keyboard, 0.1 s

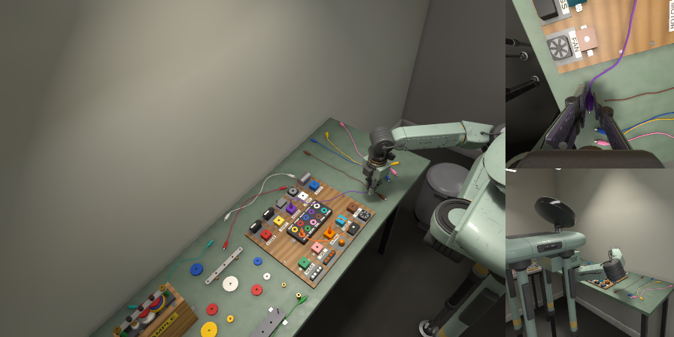R 314 1053 811, -2 100 -1, -52 0 86, 12. Base. Camera 1129, -10 73 67, 99 14 0

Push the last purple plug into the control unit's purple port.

> a1 r29 k2 q7 j2 x2
